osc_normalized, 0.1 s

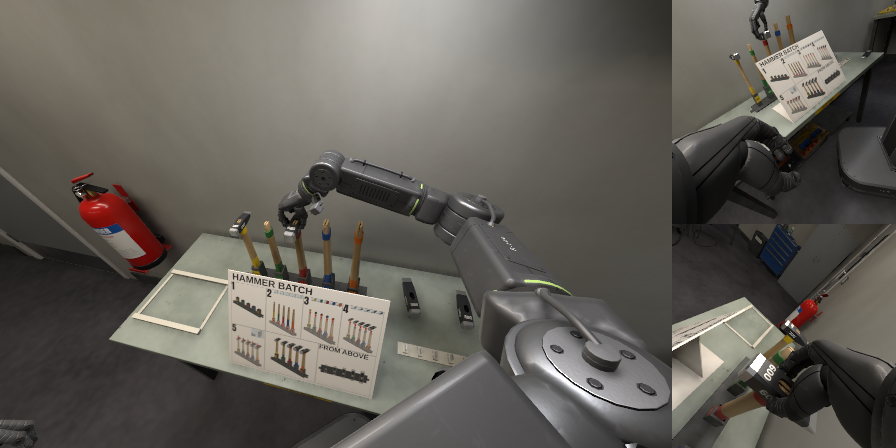R 572 -119 334, 2 -1 -100, 62 79 0, 24, tips 13 20 105, 20 56 106, 5 56 106, -8 35 48, -18 34 44. L 341 443 236, -34 -18 -92, -57 82 4, 23, tips 13 -21 105, 20 -58 105, 5 -57 105, -8 -34 55, -18 -33 49. Base. Head -25 44. Camera 129 -34 761, 65 -31 -70, -43 -90 0

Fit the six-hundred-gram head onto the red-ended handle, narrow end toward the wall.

[0.000, 0.000, 0.000, 0.000, 0.000, 0.000, 0.77, 0.000, 0.000, 0.000, 0.000, 0.000, 0.000, 0.000, 0.000, 0.000, 0.000, 0.000, 0.000, 0.000, 0.000, 0.000, 0.000, 0.000, 0.000, 0.000, 0.000, 0.000, 0.42, 0.000, 0.000, 0.000, 0.000, 0.000, 0.000, 0.000, 0.000, 0.000, 0.000, 0.000, 0.000, 0.000, 0.000, 0.000, 0.000, 0.000, 0.000, 0.000, 0.000]
